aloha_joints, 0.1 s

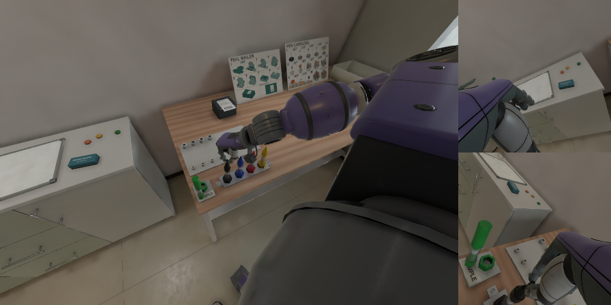R joints 95 93 -111 138 29 -41 59, 343 -284 142, 4 1 -100, 98 21 5, 0, tips 15 36 124, 16 56 126, 6 45 62, -11 43 55. L joints 95 60 -38 117 73 -106 44, 447 264 445, 0 0 -100, -100 0 0, 96, tips 15 12 123, 21 -106 124, 4 -106 125, -13 -107 122. Torso joints 498. Base. Head -45 50. Camera 102 -54 579, 45 -45 -77, -71 -71 0
[1.661, 1.049, -0.667, 2.044, 1.277, -1.849, 0.772, 1.00, 0.015, 0.012, 0.123, 0.021, -0.106, 0.124, 0.004, -0.106, 0.125, -0.013, -0.107, 0.122, 1.658, 1.630, -1.936, 2.408, 0.511, -0.708, 1.030, 0.00, 0.015, 0.036, 0.124, 0.016, 0.056, 0.126, 0.006, 0.045, 0.062, -0.011, 0.043, 0.055, 0.498, 0.000, 0.000, 0.000, -0.785, 0.873]

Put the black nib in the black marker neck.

[1.662, 1.049, -0.667, 2.044, 1.277, -1.849, 0.772, 1.00, 0.015, 0.012, 0.123, 0.021, -0.106, 0.124, 0.004, -0.106, 0.125, -0.013, -0.107, 0.122, 1.655, 1.633, -1.906, 2.381, 0.640, -0.661, 0.852, 0.03, 0.015, 0.033, 0.124, 0.016, 0.058, 0.126, 0.006, 0.045, 0.062, -0.011, 0.043, 0.055, 0.498, 0.000, 0.000, 0.000, -0.785, 0.873]
